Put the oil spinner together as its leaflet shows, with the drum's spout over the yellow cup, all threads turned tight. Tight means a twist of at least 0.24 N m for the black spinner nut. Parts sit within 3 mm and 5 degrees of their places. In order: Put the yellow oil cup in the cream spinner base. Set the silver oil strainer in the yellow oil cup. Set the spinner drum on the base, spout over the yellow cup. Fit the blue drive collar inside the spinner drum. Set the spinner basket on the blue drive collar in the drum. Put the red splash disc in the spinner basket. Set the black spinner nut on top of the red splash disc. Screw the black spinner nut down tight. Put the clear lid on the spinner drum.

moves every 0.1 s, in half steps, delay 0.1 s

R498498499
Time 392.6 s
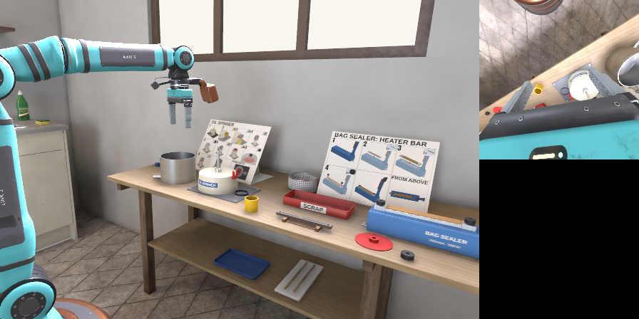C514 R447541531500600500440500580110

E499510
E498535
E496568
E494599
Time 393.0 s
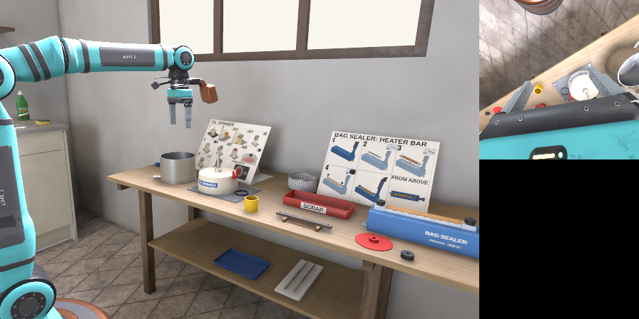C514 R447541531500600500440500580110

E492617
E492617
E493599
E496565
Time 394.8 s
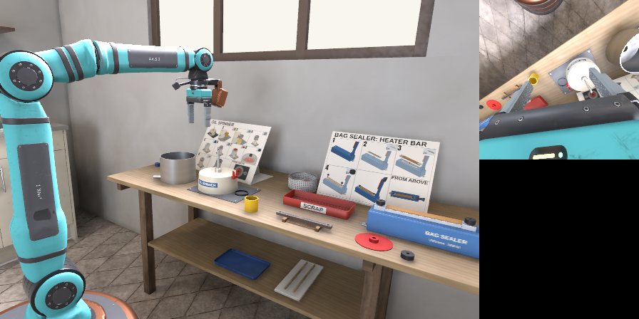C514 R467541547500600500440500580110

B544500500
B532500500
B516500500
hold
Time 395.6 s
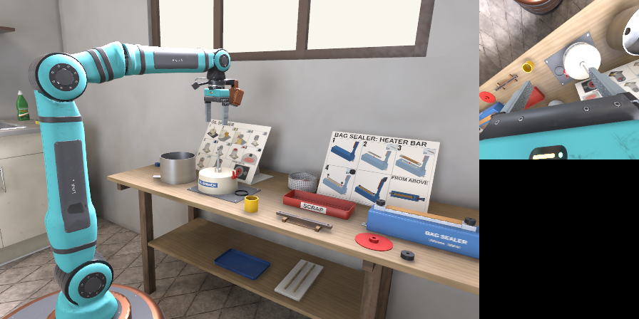C514 R478541555500600500440500580110

hold
R511514486502498497464
R525534474506496492500
R540556460510496487500
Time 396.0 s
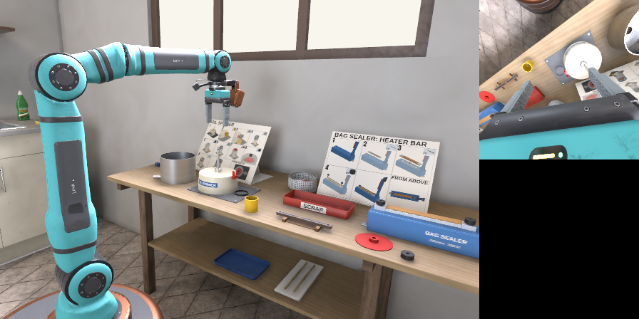C514 R480543553502600501439500579088

R548568454512494484500
R554576451514494483500
R553580450515492481500
R553582451516492480500
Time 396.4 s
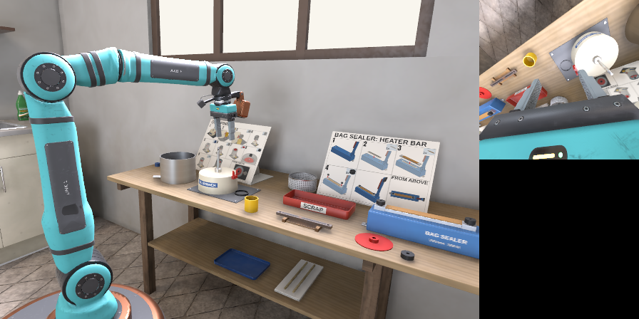C514 R490558544511599510436500577074

R554580448517492480500
R553580448516492482500
R554580449516494482500
R553580451515494481500
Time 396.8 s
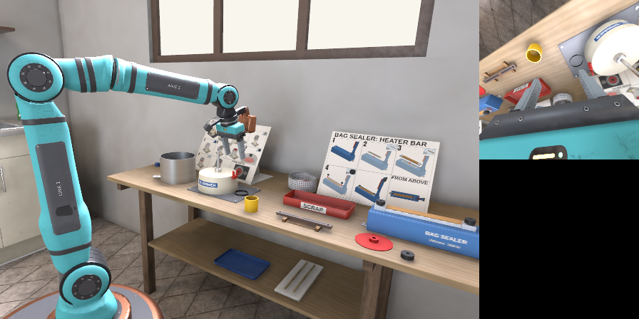C514 R500573535521595521432499573074

R552580450515494481500
R550580453515492481500
R546580456515494484500
R535570465511496489500
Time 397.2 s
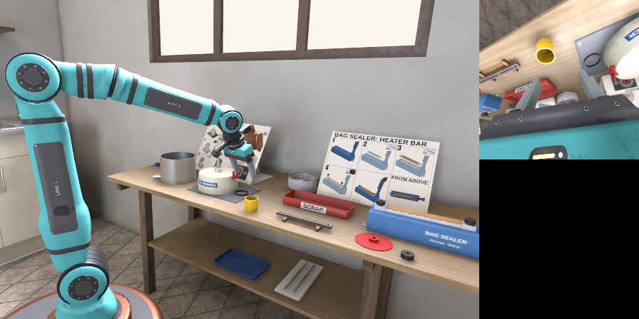C514 R510589527530590532428499570074

R523556475506498492500
R510532487503498494500
hold
hold
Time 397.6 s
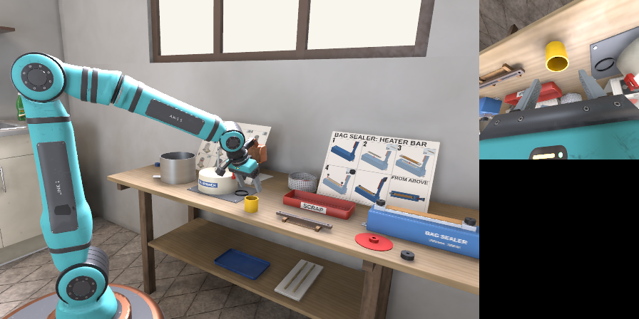C514 R513596523533588535427500569074

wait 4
R497496500
hold
hold
hold
R503516506
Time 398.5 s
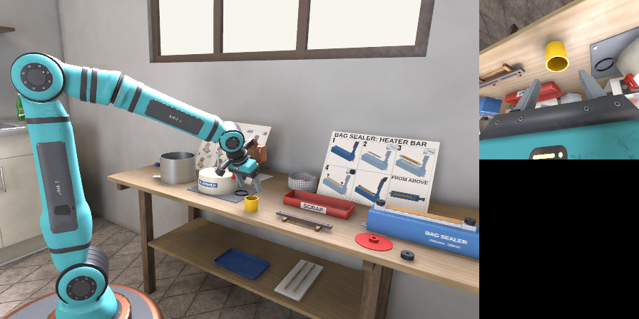C514 R513596524533588535428500569074

R507534510
R508546512
R507542507
R503538503
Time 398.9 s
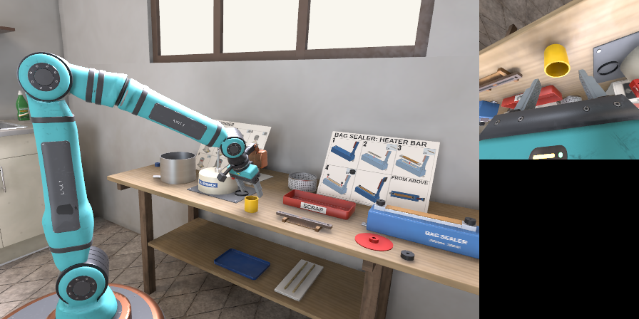C514 R514604525533588535427500569074

R500536500
R497536500
R497532500
R497520500
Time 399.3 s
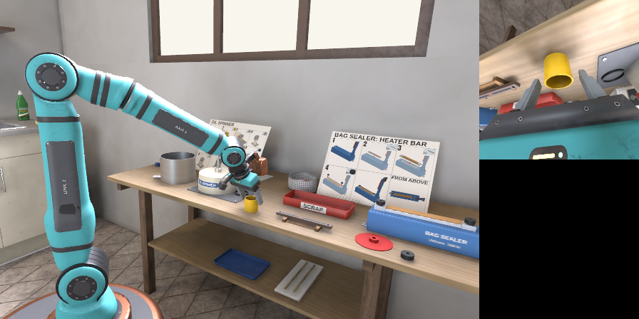C514 R514611526533588535427500569074

hold
hold
hold
R499498499500500500460
R499498499500500500460
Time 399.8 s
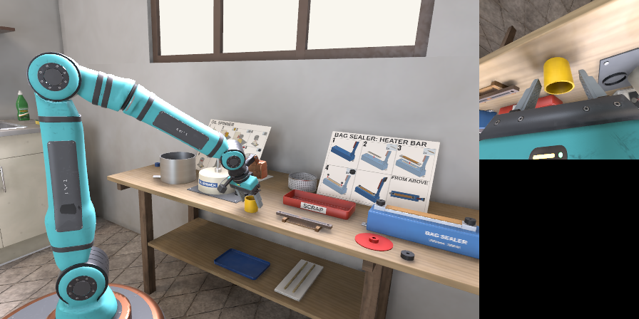C514 R514612526533588535427500569074

R500498500500500500460
R500496500500500500460
R497496500500500500490
R497498500500500500490
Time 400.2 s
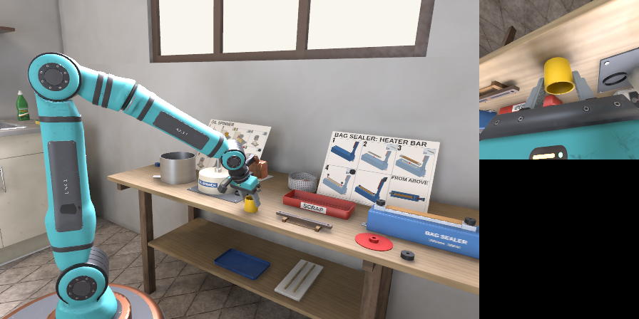C514 R515612526533588535427500569051

R497498500500500500490
hold
hold
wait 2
R499472501500498500500
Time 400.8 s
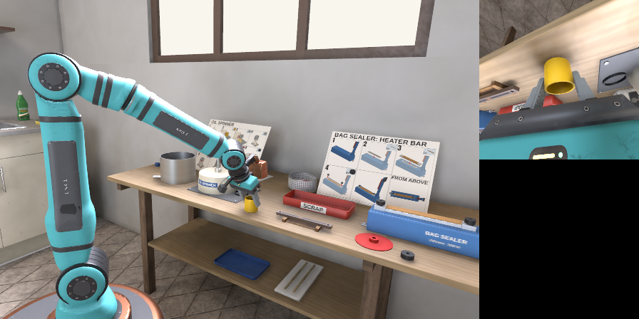C514 R514612526533588535427500569051

R497448508500494500500
R494434522501482499500
R490442536501470499500
R488460547500462500500
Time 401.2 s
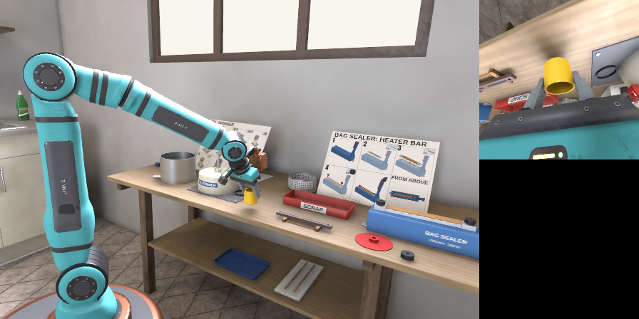C514 R513602529530587538421500561051

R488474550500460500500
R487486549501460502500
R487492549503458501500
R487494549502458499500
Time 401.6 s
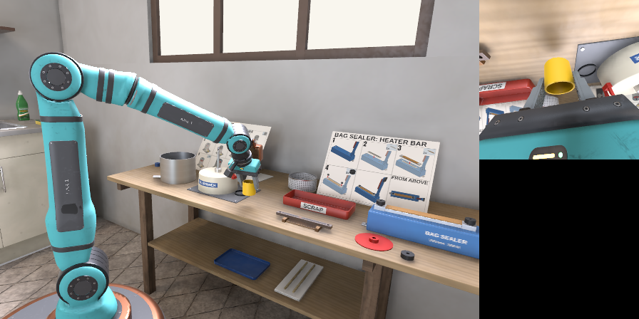C514 R511599539518588545408500538051

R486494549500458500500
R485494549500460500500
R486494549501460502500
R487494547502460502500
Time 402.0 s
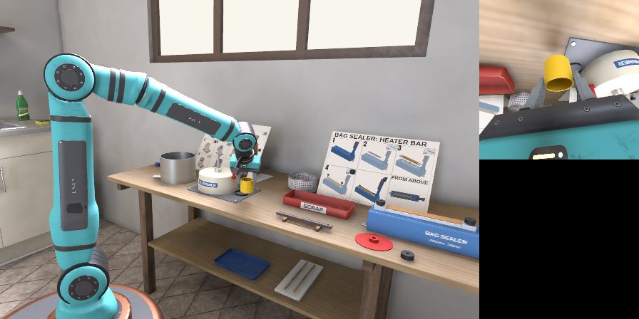C514 R509598548506588548401500512050

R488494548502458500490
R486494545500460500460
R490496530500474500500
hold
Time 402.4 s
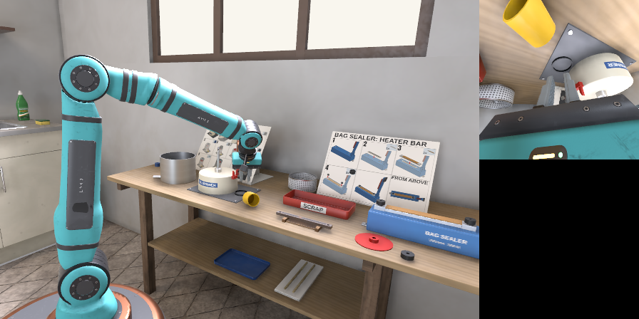C514 R507598556494588548401500487000

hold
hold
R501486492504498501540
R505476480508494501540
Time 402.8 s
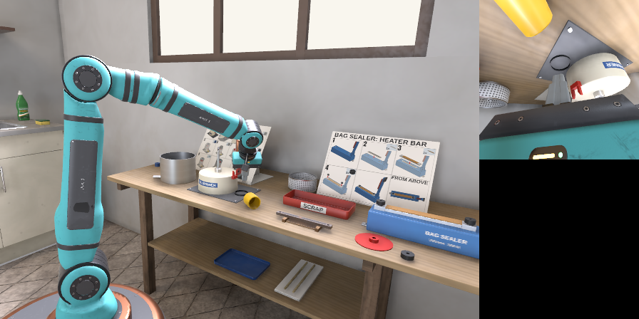C514 R507597556494587549401500487000

R511478463516490502540
R516488448524486503540
R521498436530482505532
R521502431531480508500
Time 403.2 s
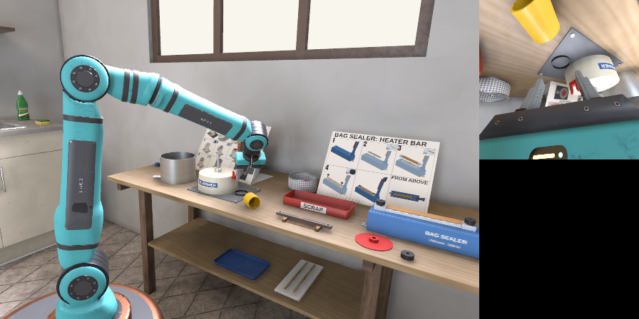C514 R510594547487580559402501478072

R519508431531482509500
R516510436527482509500
R512518451521486506500
R508524469513490504500
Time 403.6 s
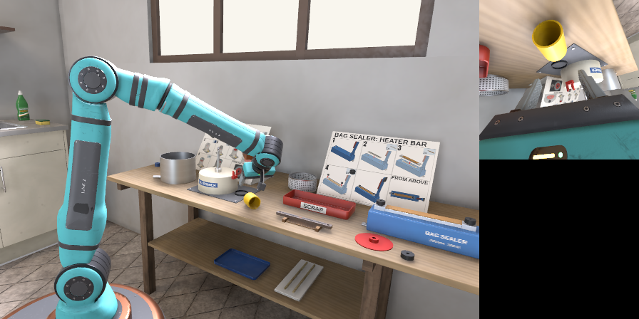C514 R514597536476567571405501467072

R503518484
hold
hold
R496498501500500500500
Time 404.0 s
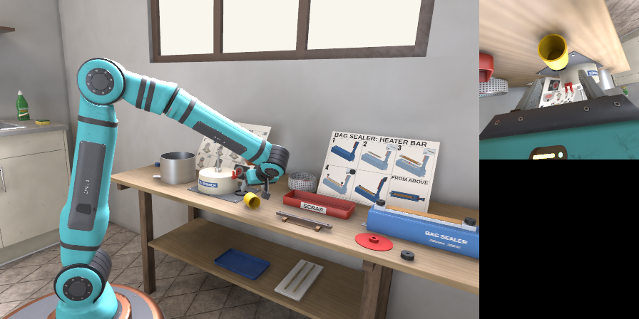C514 R514599533474565572406501466072

hold
R497502501
R497520501
R499540502
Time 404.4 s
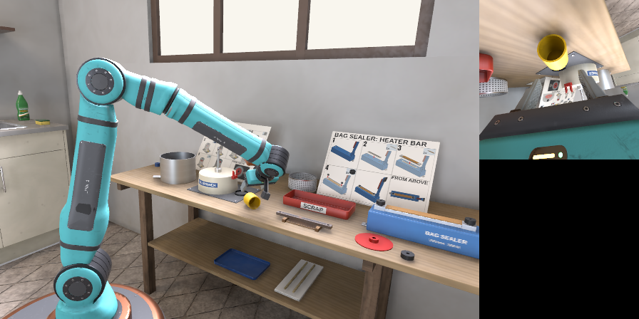C514 R514601534474564572406501466072

R499550502
R497548501
R497542501
R497536501500500500500
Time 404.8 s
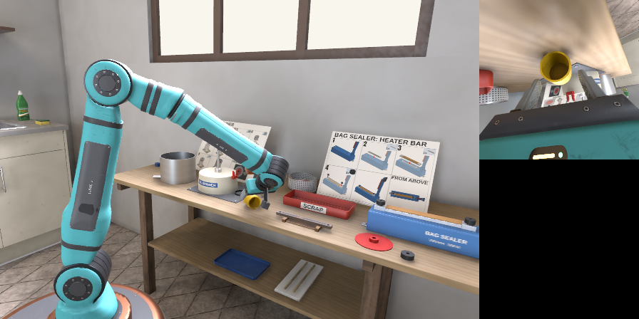C514 R514610534474564572406501466072

R497522501
hold
R498500499
R498498499500500500460
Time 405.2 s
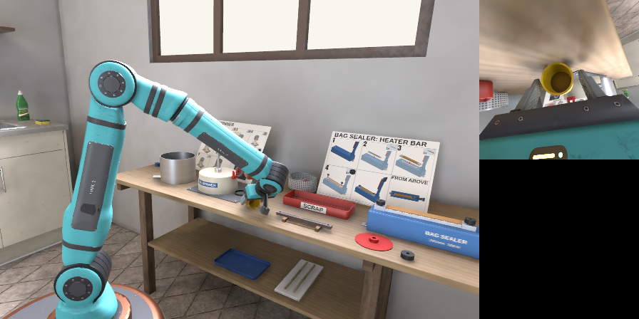C514 R514613534474564572406500466072

R498498499500500500460
R497496501500500500460
R497498501500500500490
R497498501500500500490
R498498499500500500490
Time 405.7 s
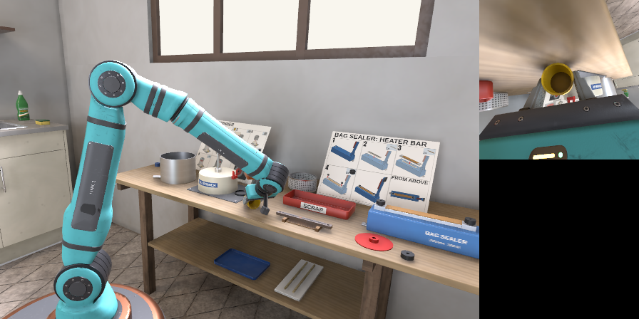C514 R514613534474564572406500466051

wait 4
R499486502492504497500
R499476502485508494500
R500472500476512491500
R500480500470516490500
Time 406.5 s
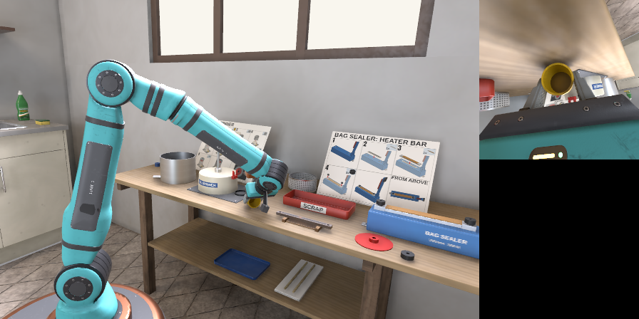C514 R514610534478571567405500470051

R503488499466518489500
R502490499464518489500
R502490499463518492500
R502490498462518494500
